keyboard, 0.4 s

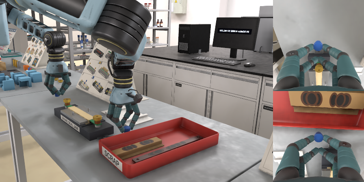R -41 338 795, 0 100 0, -79 0 -61, 18, tips 18 -16 130, 19 17 131, -19 7 127, -19 -6 127. L -330 300 1066, 0 100 0, 79 0 61, 17, tips 19 15 132, 19 -18 132, -19 -7 128, -19 6 128. Base. Camera 1232, 0 27 96, 100 0 0

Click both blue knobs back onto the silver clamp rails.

R> a29 r25 w7 x15 L> d46 r7 s76 x15
